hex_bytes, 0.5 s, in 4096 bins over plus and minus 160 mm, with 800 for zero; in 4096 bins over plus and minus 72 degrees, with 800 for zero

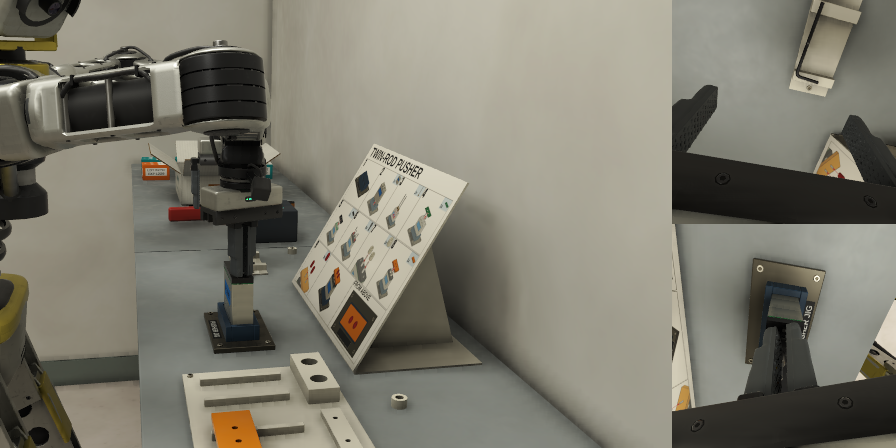R -129 320 1101, 0 100 0, -80 0 -61, 7. L -197 294 1461, 0 100 0, 97 0 26, 110. Base. Camera 436, 1 22 98, 100 -3 0

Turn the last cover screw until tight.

8008008007FF802992FFB80080080080080080000B800800800
